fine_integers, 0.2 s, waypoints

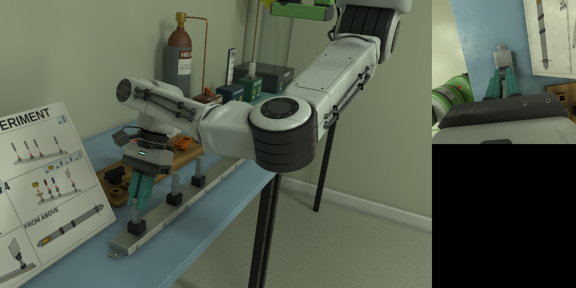R 679 305 93, 0 36 -93, 100 0 0, 13. Base. Camera 209 901 541, 41 -83 -37, -88 -47 8
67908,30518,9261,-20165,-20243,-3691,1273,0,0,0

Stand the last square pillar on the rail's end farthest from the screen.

67918,30527,9264,-20166,-20238,-3711,2073,17,-11,3
